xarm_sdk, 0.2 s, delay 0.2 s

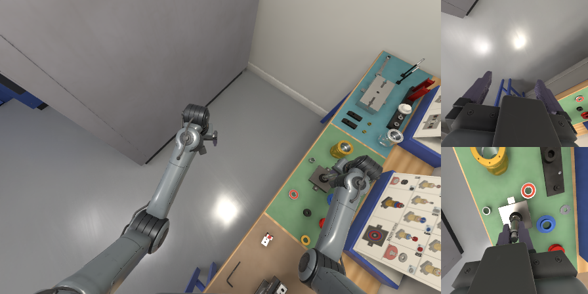R 413 -507 130, 15 -14 -98, -70 -71 0, 19. L 513 83 217, 0 0 -100, 0 -100 0, 94. Base. Camera 216 1 929, 36 1 -93, 2 -100 0
right.set_servo_cartesian([412.7, -506.8, 129.6, -179.8, -11.9, -44.5])
right.set_gripper_position(175)
left.set_servo_cartesian([513.0, 83.0, 217.0, -180.0, 0.0, 0.0])
left.set_gripper_position(850)
base.move(0.0, 0.0, 0.0)

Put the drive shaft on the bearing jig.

right.set_servo_cartesian([412.6, -507.4, 114.4, -179.8, -11.9, -44.5])
right.set_gripper_position(0)
base.move(-0.1, 0.1, 0.0)
